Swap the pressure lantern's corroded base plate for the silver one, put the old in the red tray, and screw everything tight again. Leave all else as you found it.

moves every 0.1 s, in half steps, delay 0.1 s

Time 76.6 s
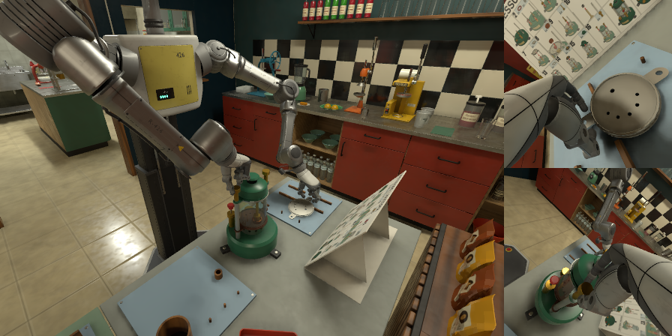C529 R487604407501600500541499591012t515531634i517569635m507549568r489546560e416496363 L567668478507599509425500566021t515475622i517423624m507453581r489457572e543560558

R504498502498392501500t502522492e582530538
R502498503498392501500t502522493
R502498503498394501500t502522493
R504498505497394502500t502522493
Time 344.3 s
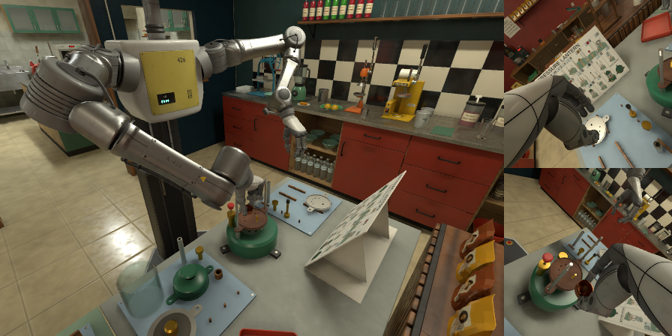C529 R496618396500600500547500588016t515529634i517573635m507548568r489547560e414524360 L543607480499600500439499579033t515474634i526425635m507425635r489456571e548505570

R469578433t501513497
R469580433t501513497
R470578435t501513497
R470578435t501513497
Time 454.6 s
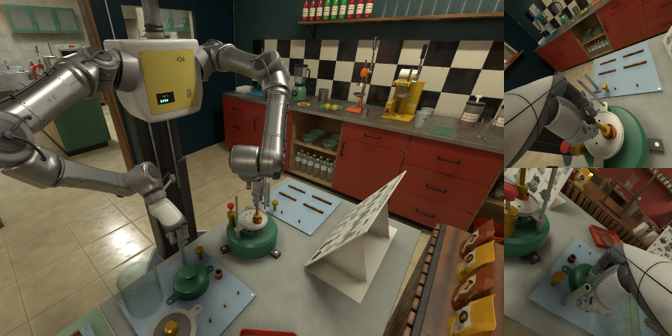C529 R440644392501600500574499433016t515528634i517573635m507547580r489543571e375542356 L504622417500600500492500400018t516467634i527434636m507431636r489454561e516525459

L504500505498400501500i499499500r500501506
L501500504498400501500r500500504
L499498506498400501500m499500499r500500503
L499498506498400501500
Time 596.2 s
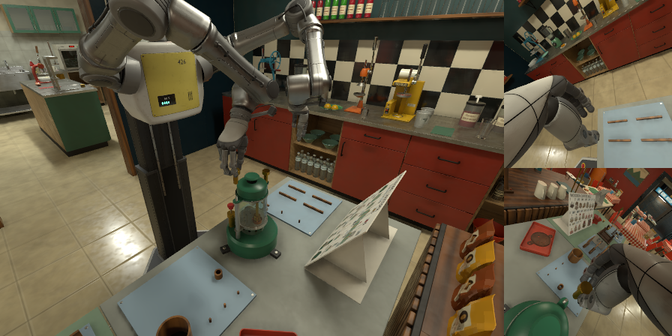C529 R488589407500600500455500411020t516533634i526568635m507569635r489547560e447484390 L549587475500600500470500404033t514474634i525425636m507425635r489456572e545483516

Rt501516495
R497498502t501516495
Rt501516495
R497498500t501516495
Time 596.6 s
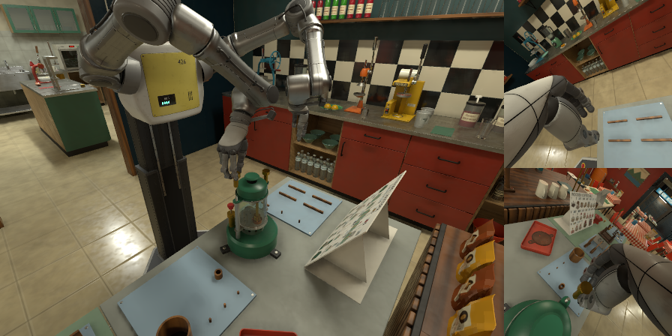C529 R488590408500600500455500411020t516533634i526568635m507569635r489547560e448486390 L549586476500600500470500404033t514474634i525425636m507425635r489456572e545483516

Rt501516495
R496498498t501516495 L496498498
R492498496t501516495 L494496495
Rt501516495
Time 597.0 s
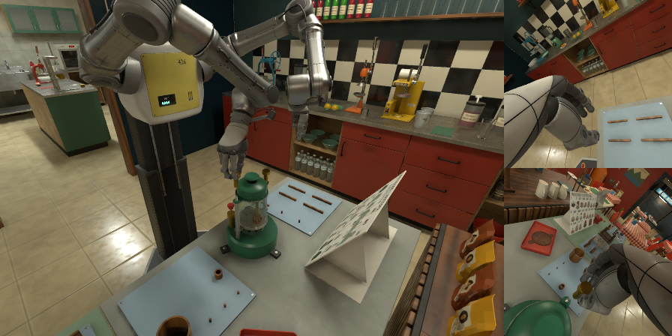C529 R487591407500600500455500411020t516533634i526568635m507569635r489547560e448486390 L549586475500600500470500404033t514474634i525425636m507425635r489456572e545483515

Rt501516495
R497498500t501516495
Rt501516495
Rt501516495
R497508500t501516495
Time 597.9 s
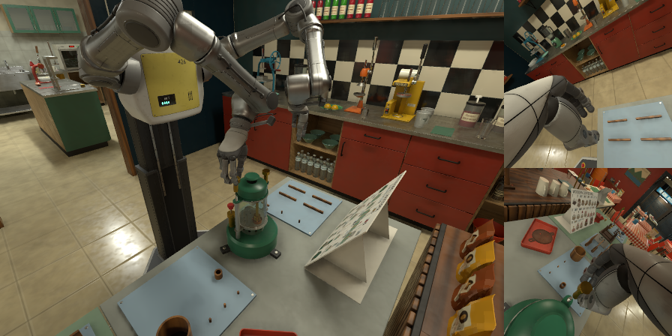C529 R488595407500600500455500411020t516533634i526568635m507569635r489547560e449489390 L549586475500600500470500404033t514474634i525425636m507425635r489456572e545483515

R497516500t501516495
R496508501t501516495
R496502501t501516495
Rt501516495
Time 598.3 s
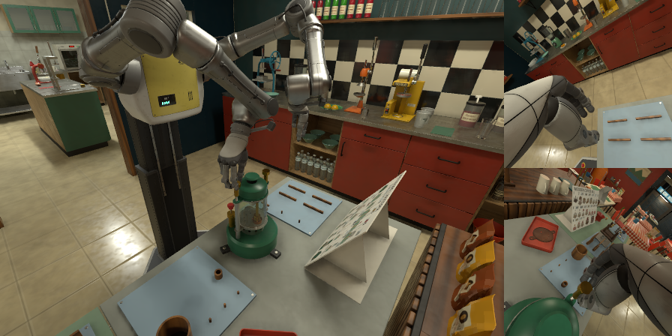C529 R488599407500600500454500411020t516533634i526568635m507569635r489547560e450492390 L549586475500600500470500404033t514474634i525425636m507425635r489456572e545483515

Rt501516495
Rt501516495
Rt501516495
Rt501516495
Rt501516495
R496502501t501516495
R496504501t501516495
R497506500t501516495
R497508500t501516495
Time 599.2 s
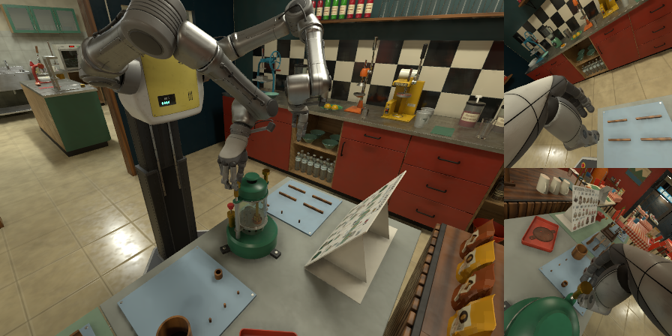C529 R488600407500600500455500411020t516533634i526568635m507569635r489547560e451493390 L549586475500600500470500404033t514474634i525425636m507425635r489456572e545483515

R496510501t501516495
R496510501t501516495
R496508501t501516495
R496504501t501516495
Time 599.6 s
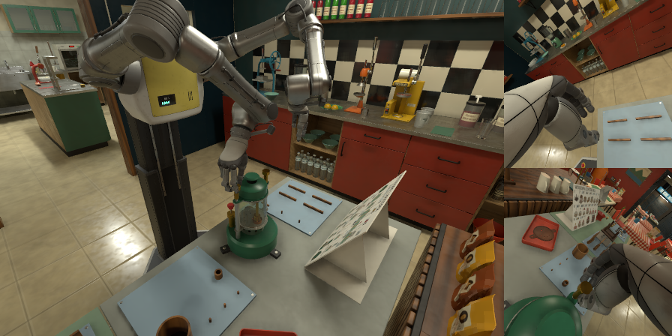C529 R488602407500600500455500411020t516533634i526568635m507569635r489547560e451495390 L549586475500600500470500404033t514474634i525425636m507425635r489456572e545483515

Rt501516495
R498498501t501516495
Rt501516495
Rt501516495
R498498501499516498500t501516495
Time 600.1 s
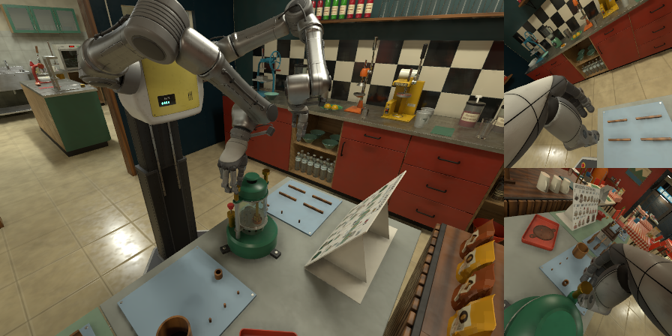C529 R487603407500600500455500411020t516533634i526568635m507569635r489547560e452495390 L549586475500600500470500404033t514474634i525425636m507425635r489456572e545483515

R498498501499538498500t500516495
R498498501502564499500t500516495
R499500498502590499500t500516495
R499500498502602499500t500516495e494548479
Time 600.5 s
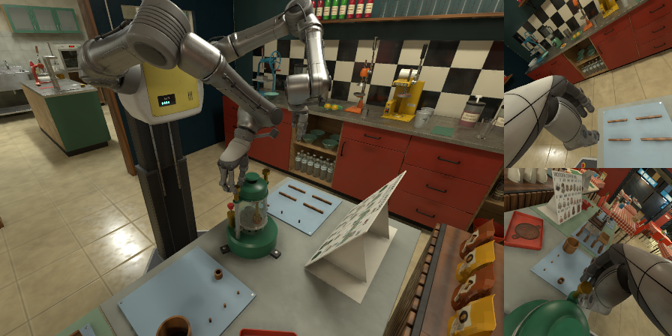C529 R487603407501600500432500427020t516533634i526569635m507569635r489547560e452499389 L549586475500600500470500404033t514474634i525425636m507425635r489456572e545483515

R497498500502604499500t500516495
R497498500502606499500t500516495 L496498501
R499500498503606500500t500516495
R497498500502604499500t500516495e460532458
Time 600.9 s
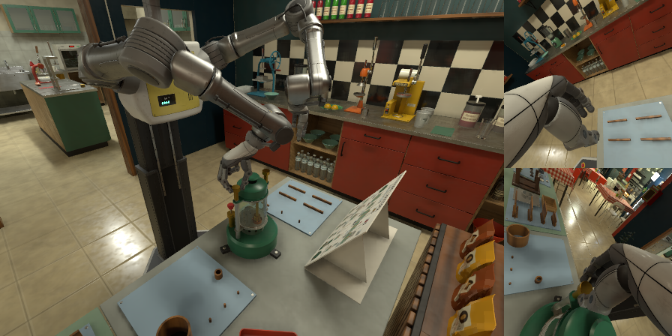C529 R488603407501600499400501497020t516533634i526569635m507569635r489547560e448508383 L549586475500600500470500404033t514474634i525425636m507425635r489456572e545483515

R497498500502604499500t500515495
R497498500503604498500t500516495
R497498500502606496500t500516495
R497498500502604496500t500516495e421504450
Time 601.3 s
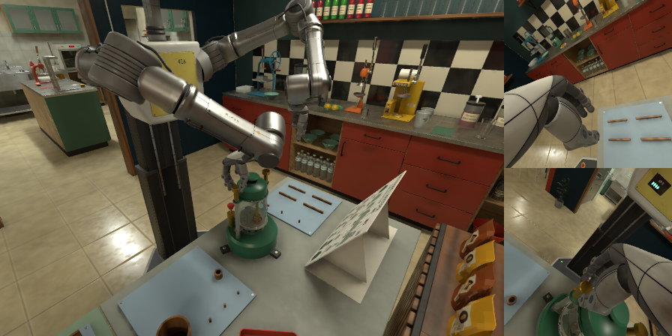C529 R487603407500600499436501577020t516533634i526569635m507569635r489547560e432514369 L549586475500600500470500404033t514474634i525425636m507425635r489456572e545483515

R497498500503604498500t500516495
R497498500502604499500t500516495
R497498500502606499500t500516495
R497498500502606496500t500516495
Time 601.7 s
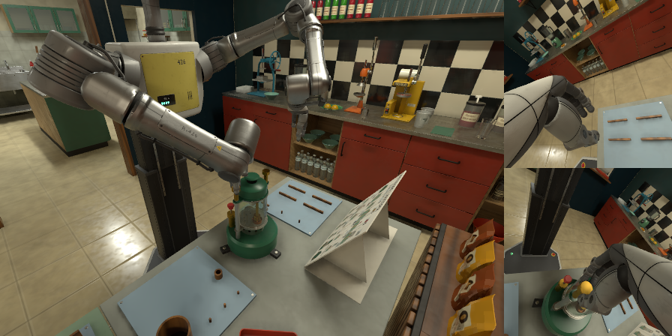C529 R487603407500600499500501600020t516533634i526569635m507569635r489547560e419512362 L548586475500600500470500404033t514474634i525425636m507425635r489456572e545483515

R498498501500604497500t500516495
R497498502500604497500t500516495
R498498504500604497500t500516495
R499498506500604497500t500516495
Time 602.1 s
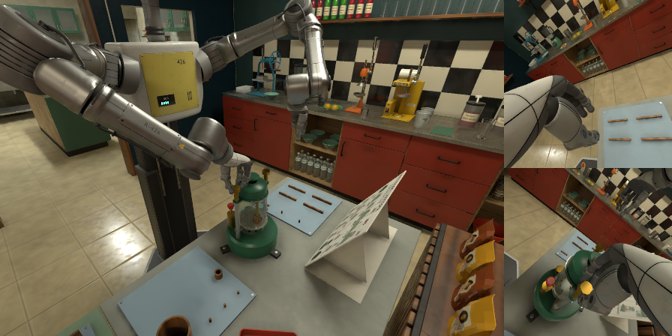C529 R487603407500600500572500569020t516533634i526568635m507569635r489547560e407502359 L548586475500600501470501404033t514474634i525425636m507425635r489456572e545483515

R502496506500604497500t500516495e578412559
R501496504499604498500t501517495e567460544
R498498501497604500500t501519495i498494498m500496498e549506521
R497500502496604501500t501521494i499495498e538548501
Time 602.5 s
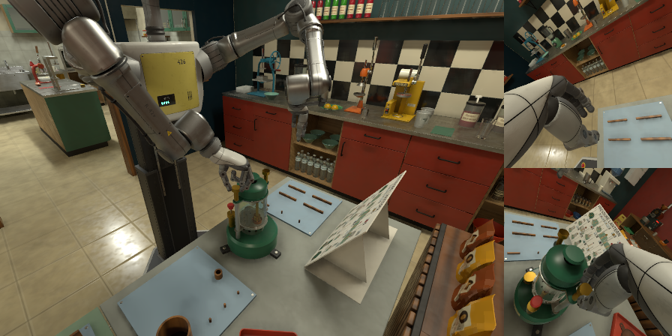C529 R487603407501600502600499496020t515530634i526566635m507567634r489547560e420486369 L548586475500600501470501404033t514474634i525425636m507425635r489456572e545483515

R497500502497604502500t501520494e534578492
R497500502498604501500t501520494e550572507
R497500502498604501500t501519494e560566519
R498500504497604502500t501519494i498493498
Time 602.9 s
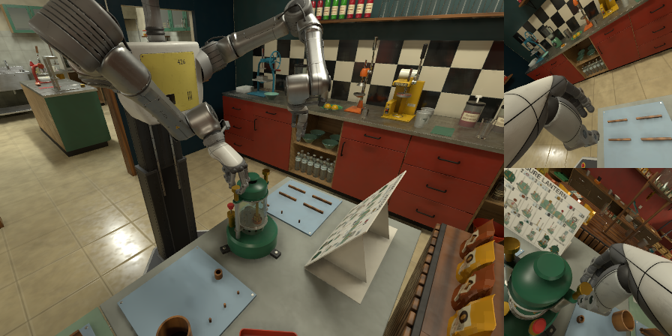C529 R487603407501600502567500425020t515531634i526567635m507568634r489547560e428498369 L548586475500600501470501404033t514474634i525425636m507425635r489456572e545483515

R498500504497602502500t501519494
R498498504498572501500t501518495
R498498504498530501500t501518495
Rt501518495m499494498
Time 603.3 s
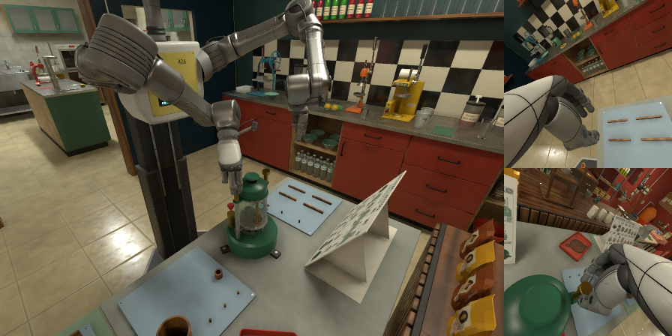C529 R487603407501600500503500400020t515532634i526567635m507569634r489547560e438506374 L549586475500600500470500404033t514474634i525425636m507425635r489456572e545483515

Rt501517495
Rt501517495
Rt501517495
R496500501500498500500t500511497i499495499m500496499
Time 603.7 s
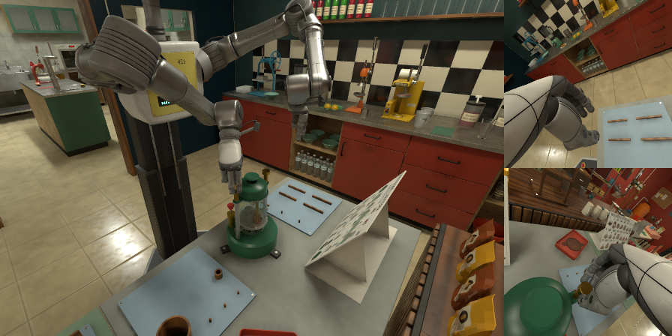C529 R487603407501600499500499400020t516532634i526568635m507569634r489547560e440507375 L549586475500600500470500404033t514474634i525425636m507425635r489456572e545483515

R497500500500490500500t500503500i500499500m500499500
R497500500500476500500t500499500i500501500m500501500
R497500500500456500500
R497500500500436500500t500499500i500501500m500501500e463488475
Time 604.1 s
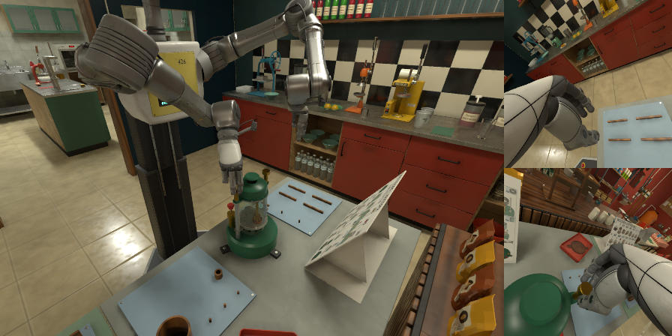C529 R487603407501600499514499401023t515531635i526569635m506570635r489547560e438506374 L549586475500600500470500404033t514474634i525425636m507425635r489456572e545483515

R497498500502416499500i500501500m500501500
R496498501502402499500t500497500i500504500m500504500e424484457
R494498499502398499500t500497499
R494496499502396499500m500502500e408484460
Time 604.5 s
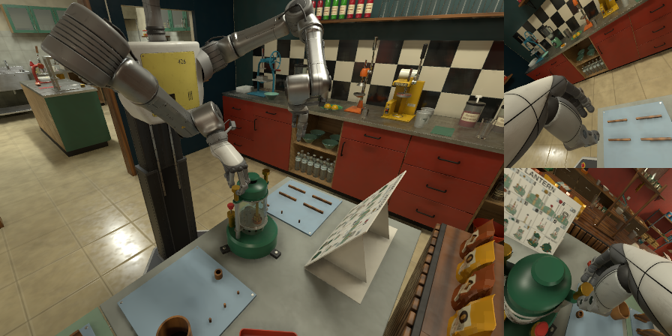C529 R487603407500600499571500430028t515529635i526572635m506573635r489547560e427503368 L549586475500600500470500404033t514474634i525425636m507425635r489456572e545483515

R494498499502396499500r500498504
R496498498502396499500i500501500r500499505e430480478
R498498497502396499500m500501500r500499506
R499498498502396499500i500501500r500499506
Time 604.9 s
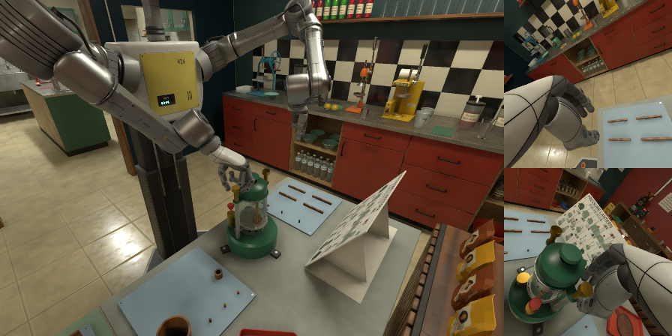C529 R487603407500600499600500501031t515527634i526574635m506574635r489545564e411499361 L548586475500600500470501404033t514474634i525425636m507425635r489456572e545483515

R499498498502396499500t500500501m500501501r500499505
R500496500503396500500r500498504
R500496500501396502500
R500496500501396502500e561512521
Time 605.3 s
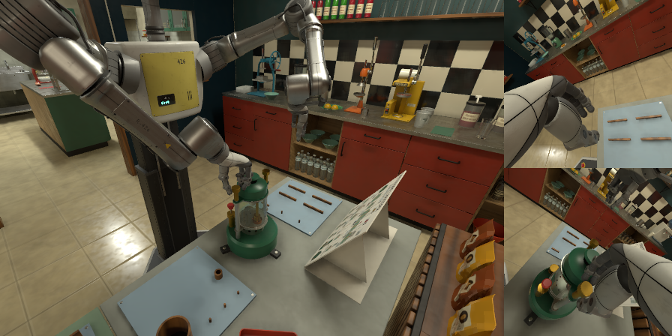C529 R487603407501600499569500572032t515526634i526574635m506575636r489544570e410495362 L548586475500600501470501404033t514474634i525425636m507425635r489456572e545483515

R500498503501398502500
R500498500500398503500e572536525
R500498500500396503500
R498498501498396501500e579536537
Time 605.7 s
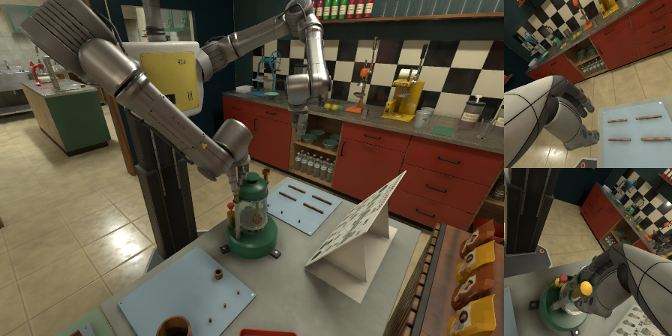C529 R487603406502600500498500600032t515527635i526574635m506575636r489543571e423498367 L549586475500600501470501404033t514474634i525425636m507425635r489456572e545483515

R501498504498396501500
R501500504497398502500
R501498504497396502500
R500498503497396502500
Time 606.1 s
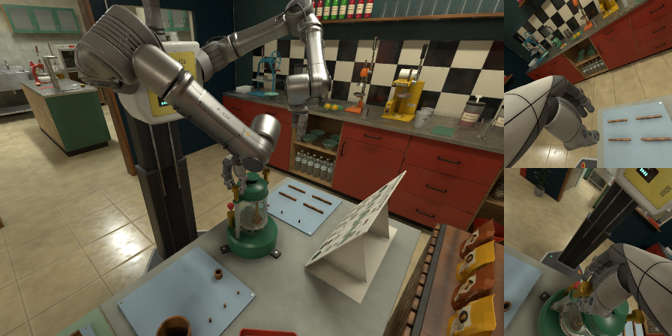C529 R487603407502600501427501569032t515527635i526574635m506575636r489543571e439503375 L549586475500600501470501404033t514474634i525425636m507425635r489456572e545483515

R500496503497398502500
R498498504496398501500
R497498502496396501500e544474557
R497498502497396502500
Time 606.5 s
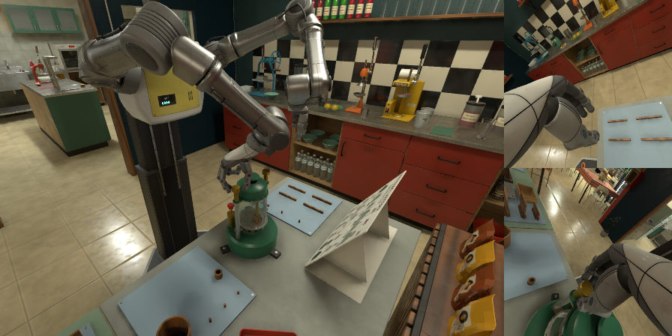C529 R488603407502600501400502497032t515527635i526574635m506575636r489543571e450500387 L549586475500600500470501404033t514474634i525425636m507425635r489456572e545483515

R498496504498396501500
R498496504497408500500e517464538
R497498502497448500500
hold
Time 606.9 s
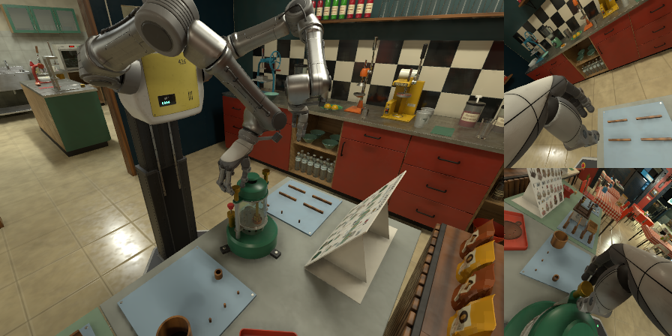C529 R488603407501600500427501432032t515527635i526574635m506575636r489543571e455491397 L549586475500600500470500404033t514474634i525425636m507425635r489456572e545483515

R497498500
R499498498500500500500
hold
Rt501504500i500498500m500497500
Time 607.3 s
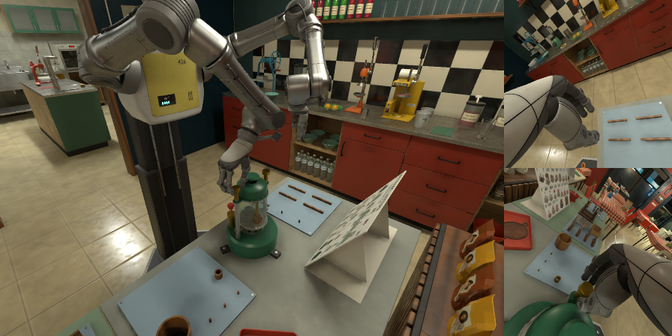C529 R488603407501600500427500432032t515527635i526574635m506575636r489543571e456491397 L549586475500600501470501404033t514474634i525425636m507425635r489456572e545483515

Rt501506500i500495500m500494500
Rt501506500
Rt501505500i500495500m500494500
Rt500502500i499500500m500500499
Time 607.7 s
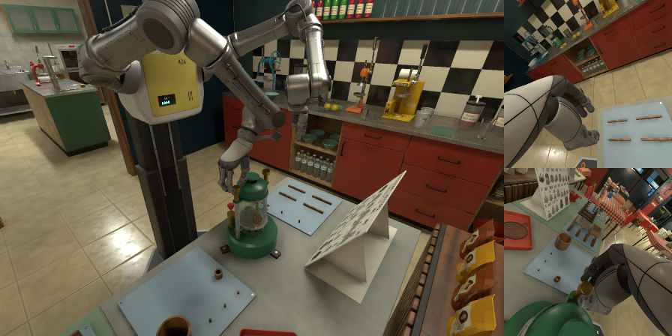C529 R488603407501600500427500432023t515532635i526571635m506571636r489543571e456491397 L549586475500600500470500404033t514474634i525425636m507425635r489456572e545483515

Rt500506498i499498499m500496498
Rt501513496i499495498m500494497r500501497
Rt502518494i499491497m500490496r500500497
R496498501500506500500t501516495r500500497
R496498501500526500500t501515495i499492498m500491497r500500497
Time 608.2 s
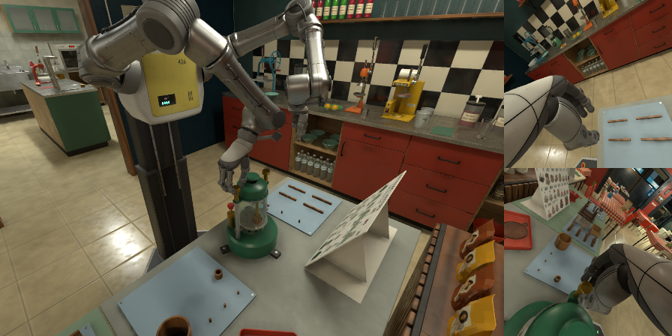C529 R488603407501600500427500432020t516534634i525570635m507570635r489544569e456491397 L549586475500600500470500404033t514474634i525425636m507425635r489456572e545483515

R497498500500552500500t500510497i499495499m500493498r500500497
R496498498502580499500t500510497r500500497
R496498498502598499500t500512497i499494499r500501497
R496498498502604499500t501514496i499493498m499492497r500501497e474536457
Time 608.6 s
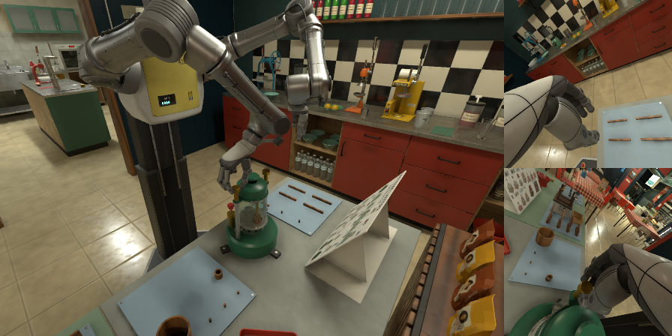C529 R488603407501600500407500464021t516534634i525570635m507570635r489543565e454496393 L549586475500600500470500404033t514474634i525425636m507425635r489456572e545483515

R497498500502604499500t501516495i499492498m499491497r500501497
R496498501502604499500t501516495r500501498
R496498501502606499500t501516495m500492497r500501498
R497498500503606498500t501516495r500501499
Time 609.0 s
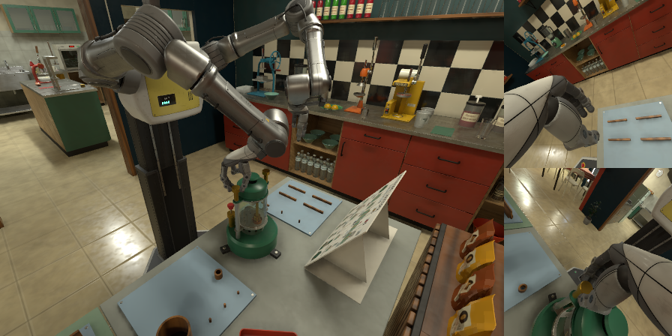C529 R488603407500600499409501542020t516533634i526569635m506569635r489545562e447502382 L549586475500600500470500404033t514474634i525425636m507425635r489456572e545483515

R496498501503604498500t501516495r500501499e429504444
R496498501502604499500t501516495
R497498502502604499500t501516495
R497498502500606497500t501516495
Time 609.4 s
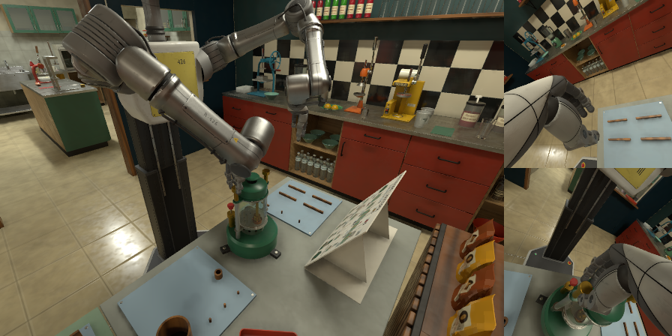C529 R487603407500600499468501595020t516533634i526569635m506569635r489546560e432503370 L548586475500600500470500404033t514474634i525425636m507425635r489456572e545483515

R497498502500606497500t501517495
R497498502502604496500t501517495
R497498502502604496500t501517495
R500498503500606497500t501516495
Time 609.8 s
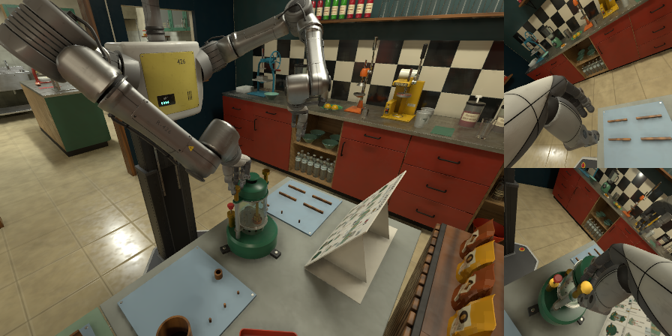C529 R487603407500600500546500589020t516533634i526569635m506569635r489546560e414500362 L548586475500600501470501404033t514474634i525425636m507425635r489456572e545483515

R500498503500604497500t501516495
R500498503500604497500t501517495
R502498503499606498500t501517495e519504505
R502498503499604498500t501517495m500494498e526534500
